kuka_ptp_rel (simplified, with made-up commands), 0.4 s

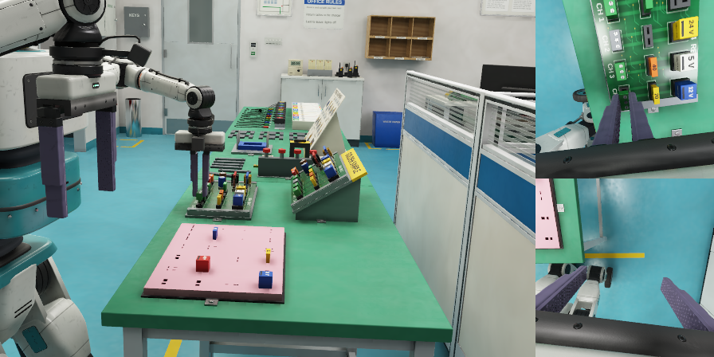R joints 111 66 -82 116 -69 110 -126, 360 -301 1061, 0 0 -100, 0 -100 0, 128. L joints 70 102 -79 124 88 -80 -59, 291 452 865, 0 0 -100, 99 15 0, 15. Torso joints 331. Base. Camera 753 -1013 1280, -18 96 -24, 98 19 3

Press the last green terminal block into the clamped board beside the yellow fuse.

L: PTP_REL {A1 -0.93, A2 -0.34, A3 -1.07, A4 -0.27, A5 -1.03, A6 1.71, A7 0.16}
L: GRIP(0.0)
